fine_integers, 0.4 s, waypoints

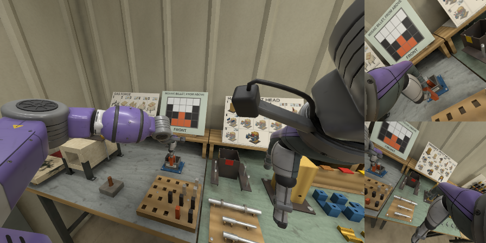R 408 -17 1103, 0 0 -100, 100 0 0, 96, tips 15 -12 123, 21 106 124, 4 106 125, -13 107 122. L 611 340 923, 4 9 -100, -95 -29 -7, 2, tips 15 -35 124, 16 -58 125, 7 -45 63, -10 -43 56. Base. Camera 187 46 1281, 82 46 -34, 49 -87 0
40844,-1725,110265,22219,22191,-2,9600,1495,-1205,12306,2111,10566,12424,395,10634,12532,-1254,10670,12162,61083,33978,92302,-24533,18061,280,212,1509,-3456,12382,1594,-5814,12527,670,-4521,6253,-1016,-4253,5588,0,0,0

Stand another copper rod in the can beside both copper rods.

40799,-1753,110300,22225,22201,-4,9600,1492,-1200,12307,2112,10562,12425,393,10631,12533,-1256,10666,12164,66688,36659,91902,-24361,17676,393,0,1875,-6062,11244,2087,-3185,11304,668,-4521,6232,-1014,-4258,5577,-34,-2,1
